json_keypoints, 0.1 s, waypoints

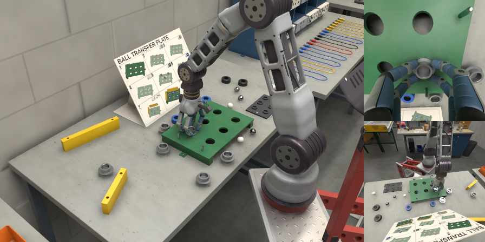R 594 -305 52, 0 0 -100, 66 75 0, 26, tips 19 -20 146, 18 22 147, -18 20 147, -18 -22 147. Base. Camera 692 813 892, -5 -81 -58, -100 5 1
{"arm": {"points": [594.8, -304.7, 172.0, 579.2, -322.2, 52.1, 609.7, -287.6, 52.0], "thumb": [19.2, -20.4, 146.1], "index": [18.4, 21.7, 146.9], "middle": [-18.4, 19.9, 146.6], "ring": [-18.4, -22.0, 146.8]}, "base": [0.0, 0.0, 0.000]}

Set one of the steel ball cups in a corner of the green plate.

{"arm": {"points": [595.4, -304.7, 170.8, 584.1, -316.6, 50.9, 605.0, -292.6, 50.8], "thumb": [18.2, -19.4, 144.6], "index": [18.4, 15.2, 143.4], "middle": [-18.4, 15.4, 143.1], "ring": [-18.4, -15.5, 143.3]}, "base": [-0.3, -0.2, 0.000]}
